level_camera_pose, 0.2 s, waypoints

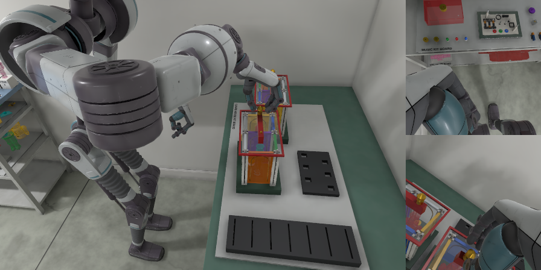R 151 536 752, 0 100 0, 99 0 -10, 26, tips 22 35 153, 34 81 154, 9 81 154. L -203 858 1010, -63 66 -41, -71 -71 -4, 0, tips 30 -55 100, 26 -60 154, 8 -54 93. Base. Camera 1635, -5 65 76, 100 7 0
R538634438500600500599500490026t500500500i500500500m500500500 L449714502437566459429429496000t500500500i500500500m500500500 B500500500

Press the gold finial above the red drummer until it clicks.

R538633438500600500599500490023t500503500i500498500m500497500 L449715502437566459429429496000i500501500
